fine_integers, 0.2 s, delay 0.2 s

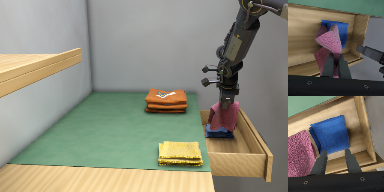R 370 -415 811, 2 7 -100, -25 -97 -7, 37. L 377 -288 834, -1 -56 -83, -1 -83 56, 9. Base. Camera 545 964 1192, 13 -96 -25, -99 -13 -2
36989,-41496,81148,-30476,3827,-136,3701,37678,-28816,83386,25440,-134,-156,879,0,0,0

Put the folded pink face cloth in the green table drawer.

36990,-41480,81147,-30473,3827,-132,3701,37538,-29034,80135,25603,115,-50,502,-12,8,-1
